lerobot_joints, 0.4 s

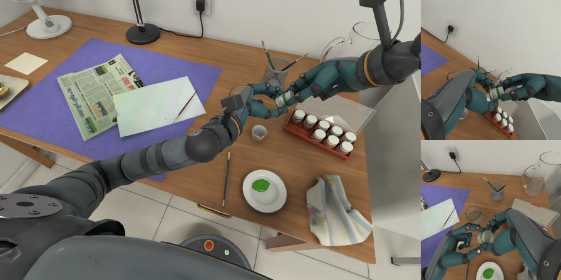R joints 71 42 -52 104 77 -81 76, 474 -56 970, -23 60 -77, 94 -7 -33, 26, tips 14 21 125, 25 60 126, 6 63 125, -10 43 56, -22 42 51. L joints 25 30 -51 129 -13 -54 129, 462 -32 949, 45 -86 -24, -89 -45 -6, 23, tips 15 -27 124, 24 -66 126, 6 -66 125, -10 -40 59, -21 -40 53. Torso joints 653. Camera 120 22 1280, 50 17 -85, 32 -95 0
{"right_j1.pos": 70.6, "right_j2.pos": 41.6, "right_j3.pos": -52.1, "right_j4.pos": 103.5, "right_j5.pos": 76.9, "right_j6.pos": -81.4, "right_j7.pos": 75.6, "right_grip.pos": 27, "right_thumb_x.pos": 14.1, "right_thumb_y.pos": 20.8, "right_thumb_z.pos": 125.1, "right_index_x.pos": 24.7, "right_index_y.pos": 60.2, "right_index_z.pos": 125.7, "right_middle_x.pos": 5.8, "right_middle_y.pos": 62.6, "right_middle_z.pos": 124.6, "right_ring_x.pos": -9.9, "right_ring_y.pos": 43.1, "right_ring_z.pos": 56.1, "right_little_x.pos": -22.4, "right_little_y.pos": 41.6, "right_little_z.pos": 51.0, "left_j1.pos": 25.4, "left_j2.pos": 30.0, "left_j3.pos": -50.9, "left_j4.pos": 128.8, "left_j5.pos": -13.2, "left_j6.pos": -54.1, "left_j7.pos": 128.5, "left_grip.pos": 24, "left_thumb_x.pos": 14.6, "left_thumb_y.pos": -27.3, "left_thumb_z.pos": 124.1, "left_index_x.pos": 24.0, "left_index_y.pos": -65.7, "left_index_z.pos": 125.9, "left_middle_x.pos": 5.8, "left_middle_y.pos": -65.6, "left_middle_z.pos": 125.1, "left_ring_x.pos": -9.6, "left_ring_y.pos": -40.2, "left_ring_z.pos": 59.1, "left_little_x.pos": -21.1, "left_little_y.pos": -39.7, "left_little_z.pos": 53.5, "t1.pos": 653.5}

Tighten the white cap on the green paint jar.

{"right_j1.pos": 70.6, "right_j2.pos": 41.5, "right_j3.pos": -52.2, "right_j4.pos": 103.5, "right_j5.pos": 76.9, "right_j6.pos": -81.4, "right_j7.pos": 75.6, "right_grip.pos": 35, "right_thumb_x.pos": 14.9, "right_thumb_y.pos": 16.9, "right_thumb_z.pos": 123.9, "right_index_x.pos": 24.4, "right_index_y.pos": 67.2, "right_index_z.pos": 125.1, "right_middle_x.pos": 5.8, "right_middle_y.pos": 68.5, "right_middle_z.pos": 124.5, "right_ring_x.pos": -9.9, "right_ring_y.pos": 42.7, "right_ring_z.pos": 56.6, "right_little_x.pos": -22.1, "right_little_y.pos": 41.5, "right_little_z.pos": 51.1, "left_j1.pos": 25.5, "left_j2.pos": 30.0, "left_j3.pos": -51.0, "left_j4.pos": 128.8, "left_j5.pos": -13.3, "left_j6.pos": -53.9, "left_j7.pos": 128.5, "left_grip.pos": 9, "left_thumb_x.pos": 16.3, "left_thumb_y.pos": -46.1, "left_thumb_z.pos": 118.3, "left_index_x.pos": 22.6, "left_index_y.pos": -53.1, "left_index_z.pos": 122.3, "left_middle_x.pos": 5.5, "left_middle_y.pos": -56.7, "left_middle_z.pos": 121.8, "left_ring_x.pos": -10.1, "left_ring_y.pos": -41.5, "left_ring_z.pos": 56.3, "left_little_x.pos": -21.2, "left_little_y.pos": -41.2, "left_little_z.pos": 51.2, "t1.pos": 653.5}
